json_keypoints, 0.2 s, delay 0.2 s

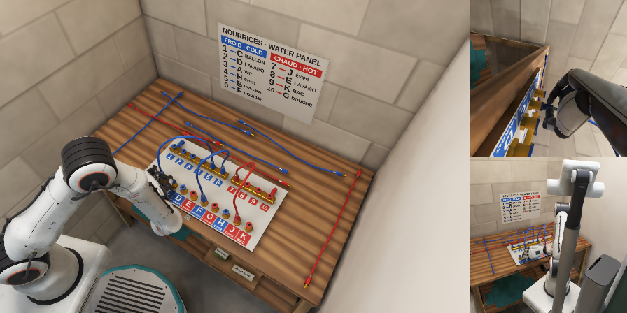R 536 -142 66, 91 -1 -41, 7 99 13, 0, tips 19 52 154, 26 82 159, 9 64 89, -14 62 79, -31 60 72. Base. Camera -62 -603 1124, 58 14 -80, 24 -97 0
{"arm": {"points": [426.3, -141.5, 115.6, 534.9, -152.4, 64.7, 536.2, -132.6, 67.3], "thumb": [19.4, 52.0, 154.2], "index": [25.5, 81.6, 158.7], "middle": [9.3, 64.1, 88.8], "ring": [-14.2, 61.6, 79.1], "little": [-31.3, 59.6, 72.1]}, "base": [0.0, 0.0, 0.000]}

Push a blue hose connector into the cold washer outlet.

{"arm": {"points": [426.2, -137.8, 121.6, 534.2, -152.7, 70.6, 535.7, -132.8, 71.8], "thumb": [27.8, 73.8, 142.2], "index": [30.5, 57.8, 143.7], "middle": [9.3, 64.1, 88.9], "ring": [-14.4, 61.7, 78.7], "little": [-30.6, 59.6, 72.5]}}
